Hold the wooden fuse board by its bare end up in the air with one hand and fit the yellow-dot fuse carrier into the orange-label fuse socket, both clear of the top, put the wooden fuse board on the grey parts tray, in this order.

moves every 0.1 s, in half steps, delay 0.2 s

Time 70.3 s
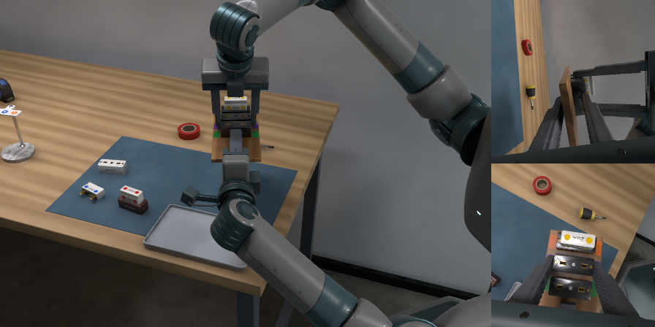C535 R494645494499593537600500502065e548580536 L494647480498500600500400500031e565677373

R503494508 L504498485
R503496520 L504498471
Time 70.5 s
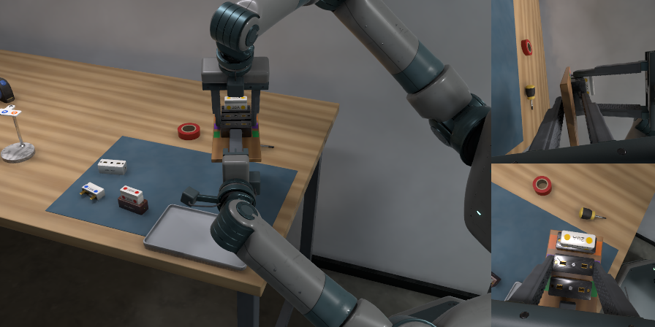C535 R494645494499593537600500502065e548580536 L494647480498500600500400500031e565678373

R502496528 L505498457
R503496538 L505498441
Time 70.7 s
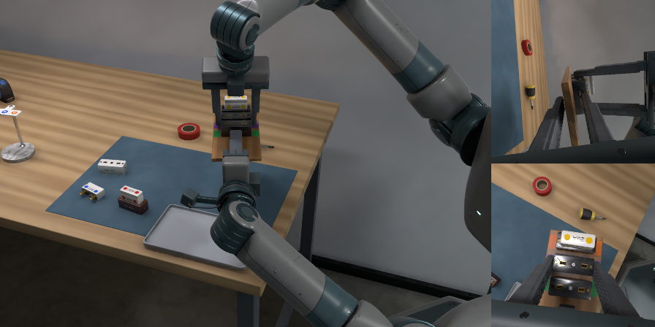C535 R494645494499593537600500502065e548580536 L494647478498500600500400500031e565678373

R501498542500498500500 L507498427
R496502533498492500500 L511498414e517502443
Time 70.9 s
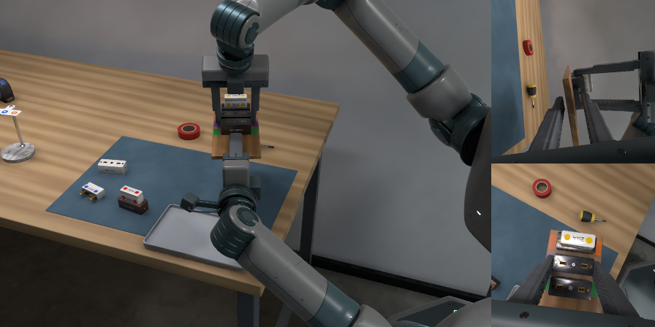C535 R494645497499593537600500502065e549580538 L494647475498500600500400500031e566678371

R490508515498482500500 L516498401e522504435
R482516486496468499500 L522498388
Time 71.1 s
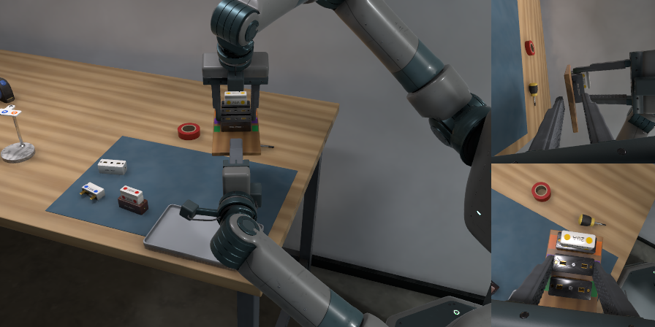C535 R494645501499593537600500502065e550581541 L495647469498500600500400500031e567679367

R475526461494456499500 L529498375500500502500
R468534438494446499500 L535500365
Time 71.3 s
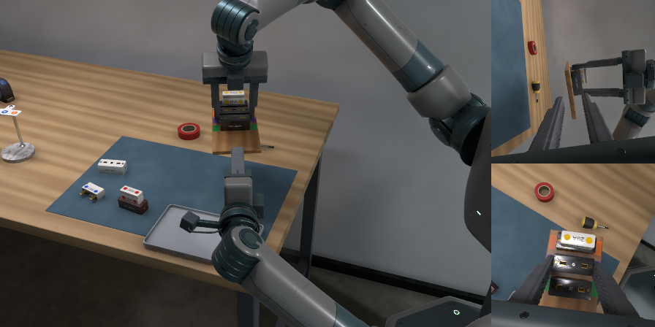C535 R493646502497593535600500508065e550582543 L496647461498500600500400500031e568679362

R462540420494438499500e462528473 L541498360e547512411
R460540410494434501500e460530467 L545500357
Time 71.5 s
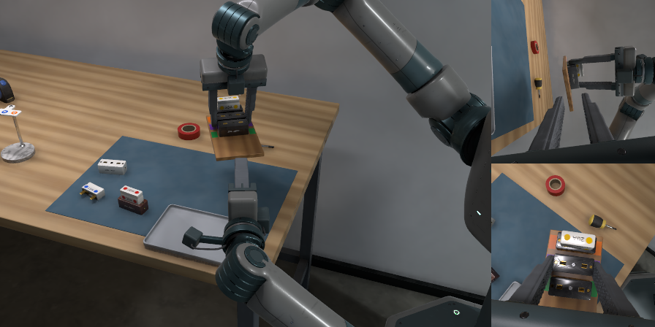C535 R490649499493594533598500520065e549583543 L498648451498500600500400500031e571680355

R460542406496432501500 L545500359
R460542406498432502500 L540500372
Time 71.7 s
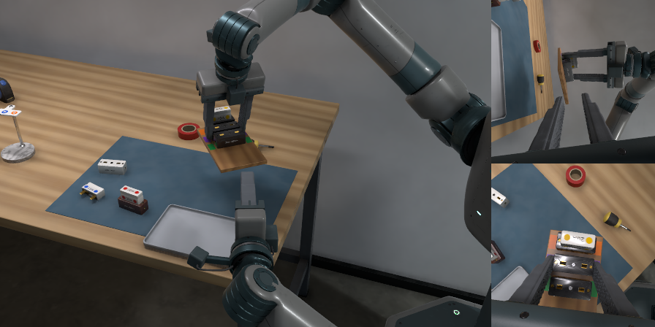C535 R487653492488595530593500537065e546585541 L501648439497500600500400500031e575682348

R458542407501430504500 L535498391
R458542407501430506500 L528498416
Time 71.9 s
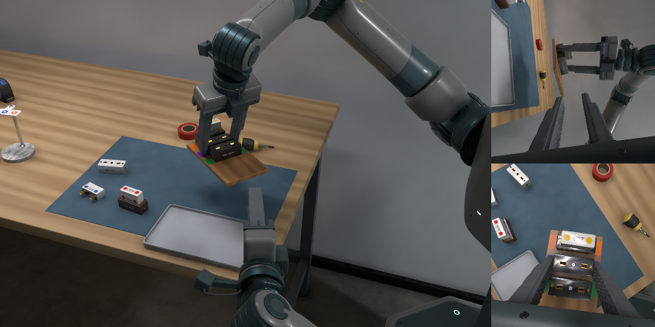C535 R483656485483595526584500554065e543587539 L504648428497500600500400500031e580682340

R458542407503432508500e464532458 L521498443
R463544412503438508500e459544461 L512498468
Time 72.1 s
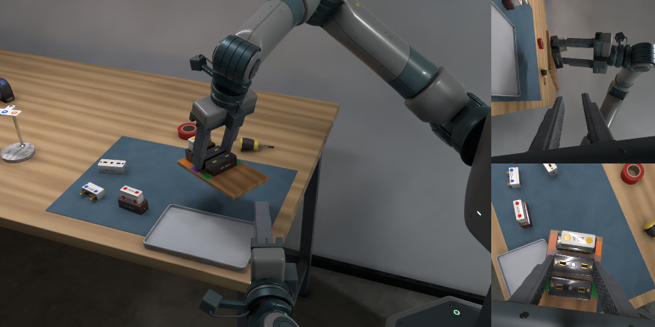C535 R480660477477595523572501570065e541589536 L507648419498500600500400500031e583683335

R465546418505444507500e453558466 L506498485
R471552431505456507500e452568472
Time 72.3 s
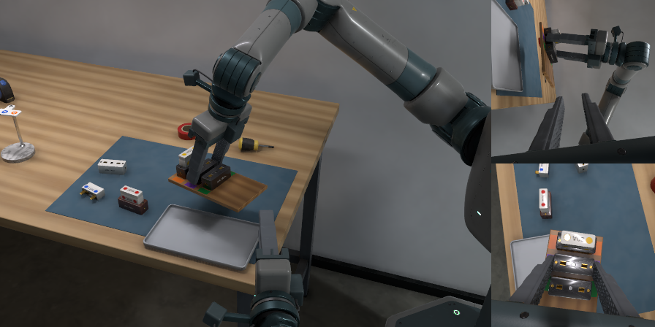C535 R476664470471594518557501582065e538591532 L508648415498500600500400500031e585683332

R477556442503468506500e455572475
R485554458502480504500e461566479
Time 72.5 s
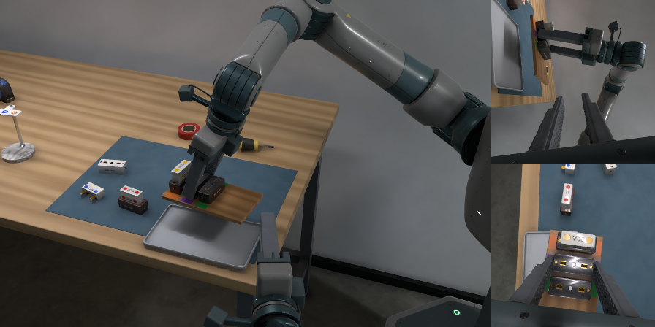C535 R473668463467593515544501590065e535595530 L508648414498500600500400500031e586683332

R490548471e468558484
R496536482500496502500e476544487
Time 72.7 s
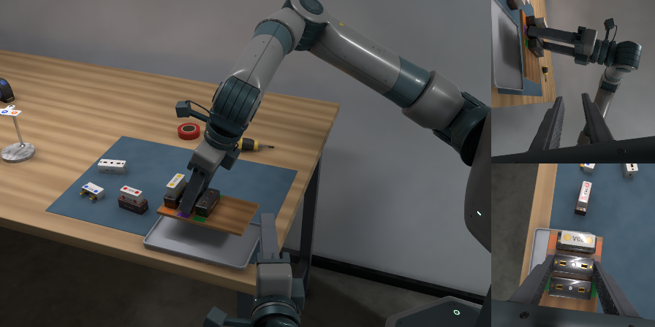C535 R471673459465593513536501593065e531600528 L508648414498500600500400500031e586683332

R498524488e483534490
R501512494
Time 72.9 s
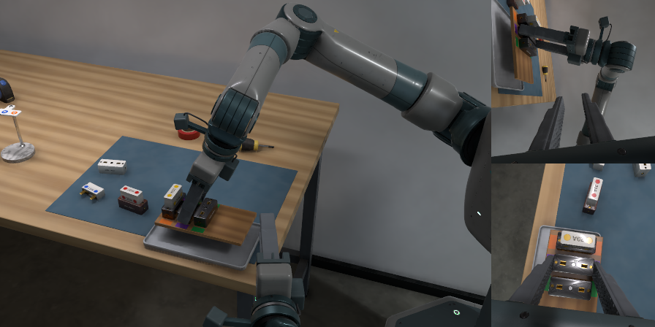C535 R470678457464592513533500594065e528605527 L508648413498500600500400500031e586683332

hold
hold
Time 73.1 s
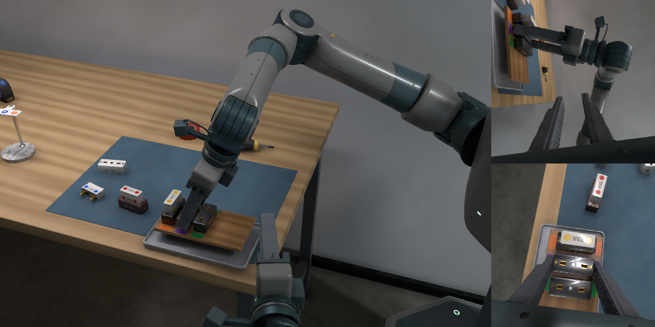C535 R470680456464592512533500594065e527608526 L508648414498500600500400500031e586683332

hold
hold
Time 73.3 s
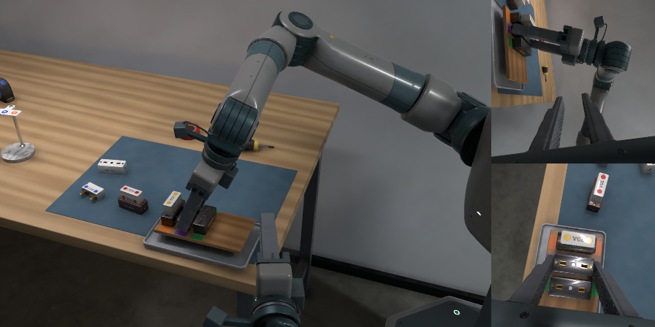C535 R470680455464592512533501594065e526609526 L508648414498500600500400500031e586683332

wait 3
R504494499
L502498502
hold
R502494500
hold
hold
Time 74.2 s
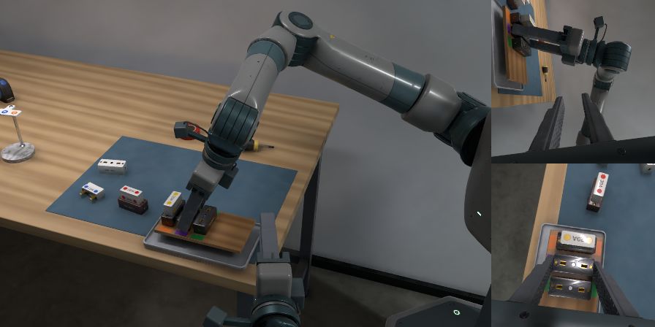C535 R470680455464592512533501594065e526609526 L508648414498500600500400500031e586683332

R504498499
R504502499
R504508498
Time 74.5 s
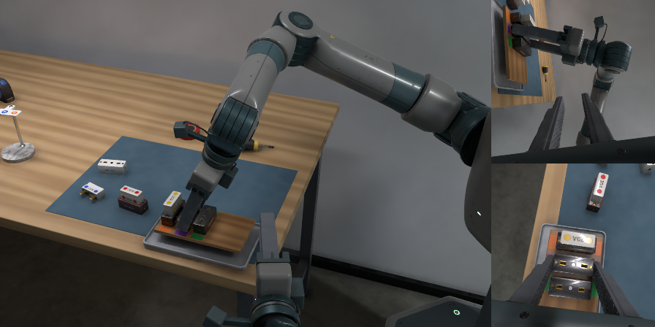C535 R470680455464592512533501594065e526609526 L508648414498500600500400500031e586683332

R502514498
R503518496
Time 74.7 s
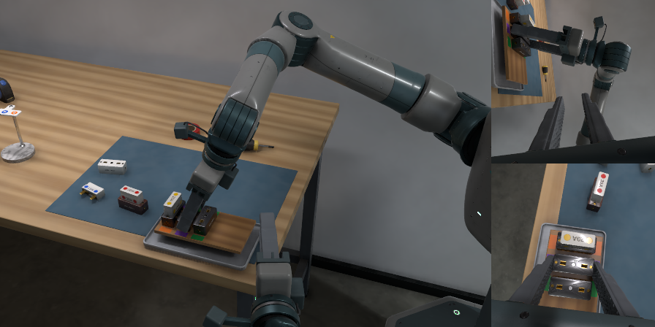C535 R470681455464592512533501594065e526609526 L508648414498500600500400500031e586683332

R503518496
R503514496
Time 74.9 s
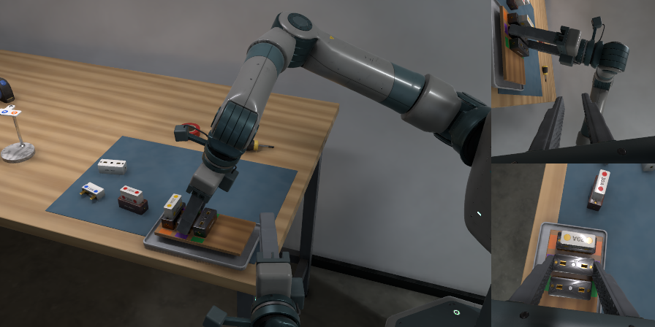C535 R470682455464592512533500594065e526610526 L508648414498500600500400500031e586683332

R504508498
hold
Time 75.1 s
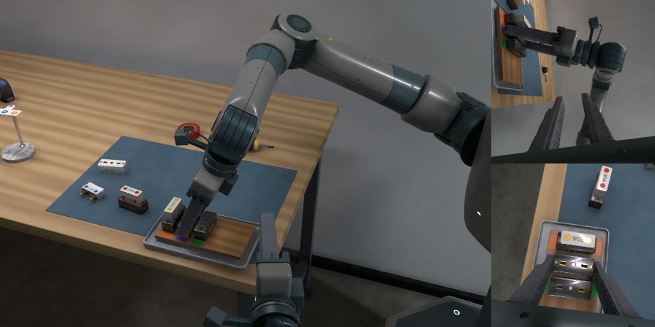C535 R470684455464592512533501594065e526610525 L508648414498500600500400500031e586683332

hold
hold
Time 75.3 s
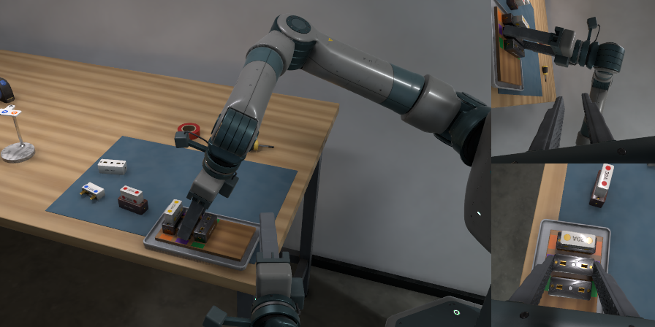C535 R470685455464592512533500594065e526611525 L508648414498500600500400500031e586683332

hold
R502500500
R502502500
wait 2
R502500500500500502522
Re496510499
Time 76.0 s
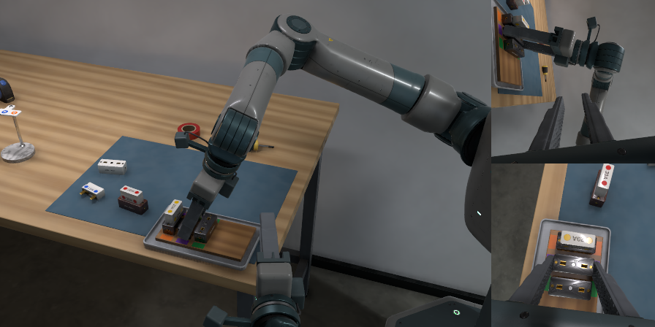C535 R470685455464592512533500594065e525611525 L508648414498500600500400500031e586683332

hold
hold
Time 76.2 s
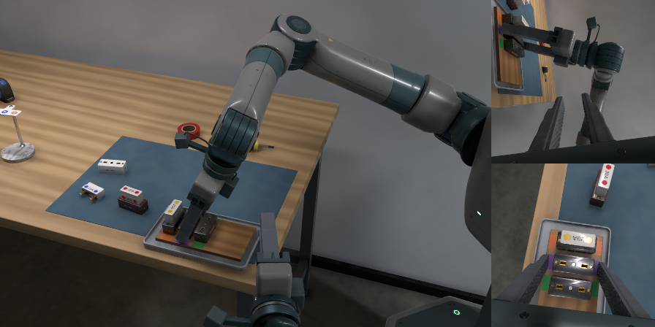C535 R470686455464592513533500594087e525611525 L508648414498500600500400500031e586683332

hold
R502496500
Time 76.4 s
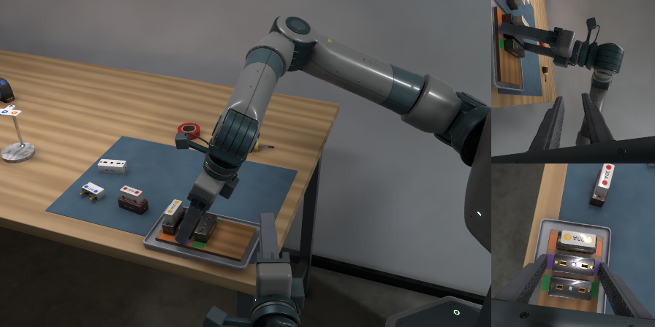C535 R470686455463592513533500594087e525611525 L508648414498500600500400500031e586683332

R504486499
R508474499
R512448500e506484499
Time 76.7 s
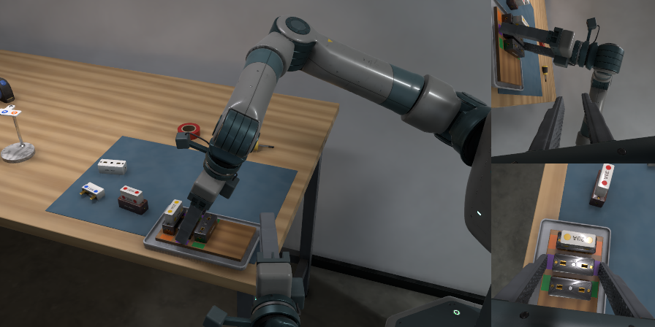C535 R470686455463592513533500594087e525612525 L508648414498500600500400500031e586683332

R518426502e510476503
R525406507e517466508
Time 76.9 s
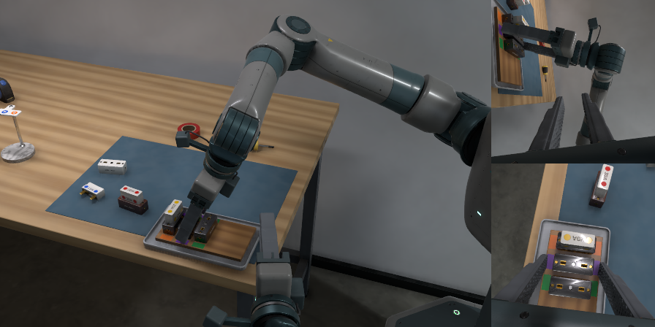C535 R470684455463592513533500594087e526611525 L508648414498500600500400500031e586683332

R530396514e522458513
R533394522e527456519
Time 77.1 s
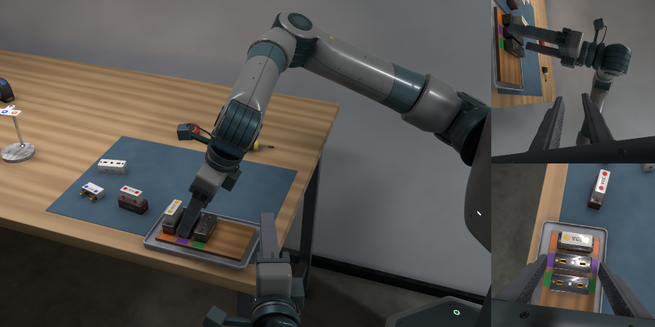C535 R471679455463592513533500594087e526609526 L508648414498500600500400500031e586683332

R534400526e527458521
R529420525e522468517
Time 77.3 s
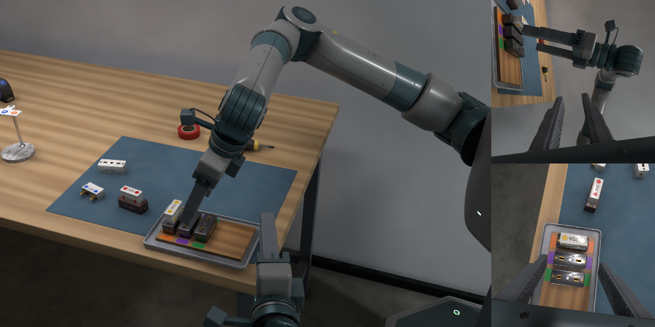C535 R474671455463592512533501594087e528605527 L508648414498500600500400500031e586683332

R522442517
R513466510
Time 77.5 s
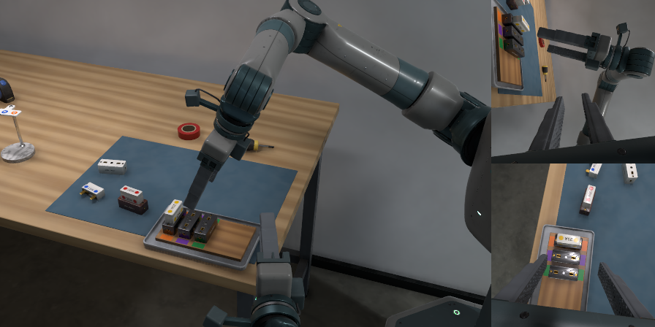C535 R476663457463592512533501594087e531602529 L508648414498500600500400500031e586683332

hold
hold
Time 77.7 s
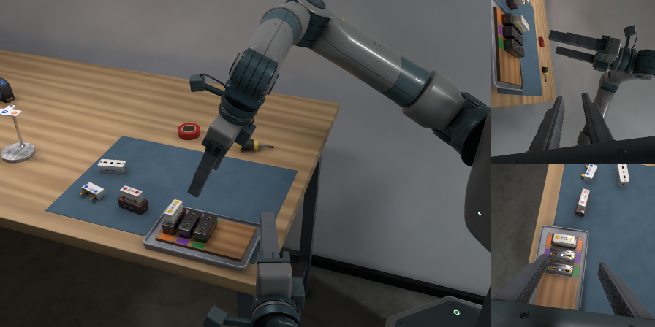C535 R478657459463592512533501594087e532599531 L508648414498500600500400500031e586683332

hold
hold
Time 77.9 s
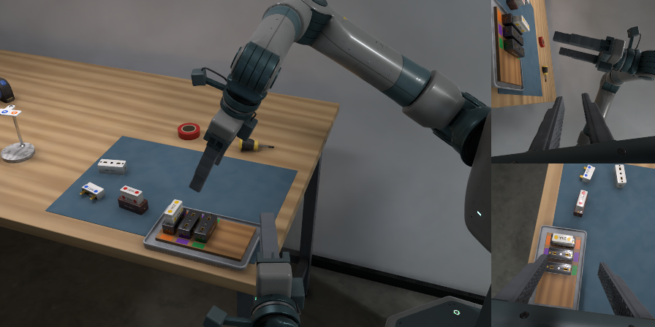C535 R479656460463592512533501594087e533598531 L508648414498500600500400500031e586683332

hold
hold
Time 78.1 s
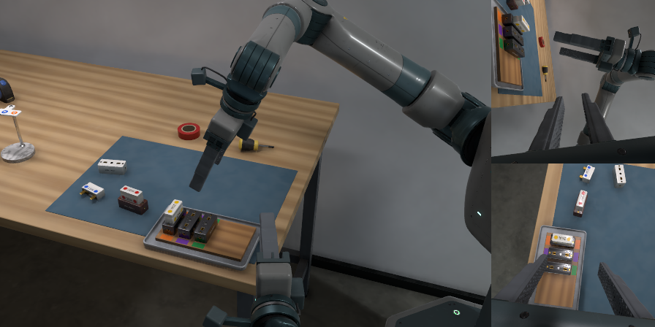C535 R479655460463592512533501594087e533598531 L508648414498500600500400500031e586683332

hold
hold
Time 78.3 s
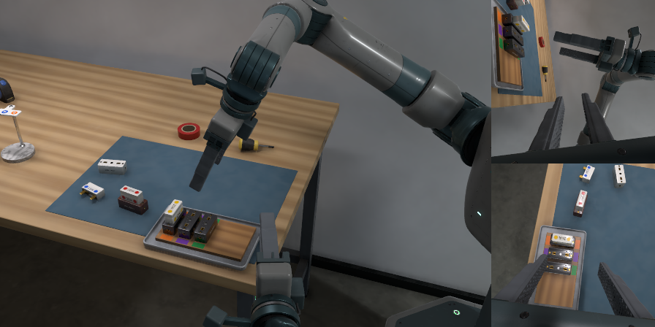C535 R479655460463592512533500594087e533598531 L508648414498500600500400500031e586683332

hold
hold
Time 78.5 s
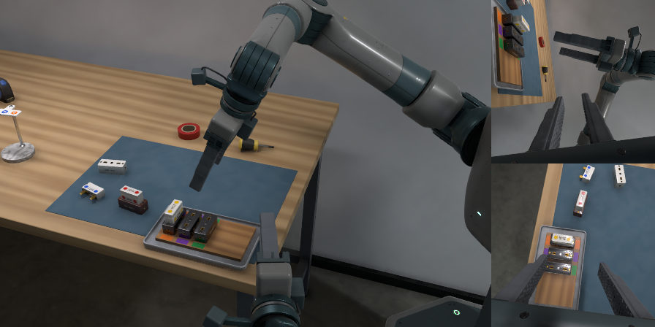C535 R479655460463592513533500594087e533598531 L508648414498500600500400500031e586683332

hold
hold
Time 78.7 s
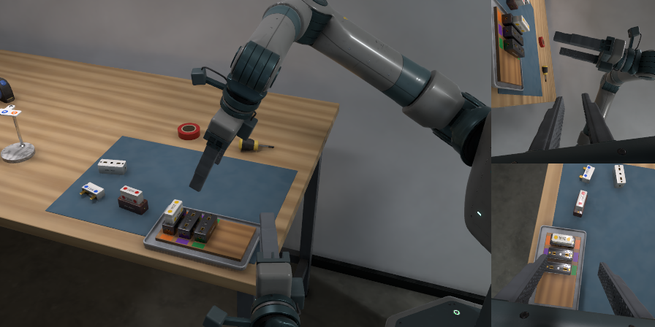C535 R479655460463592513533500594087e533598531 L508648414498500600500400500031e586683332

done
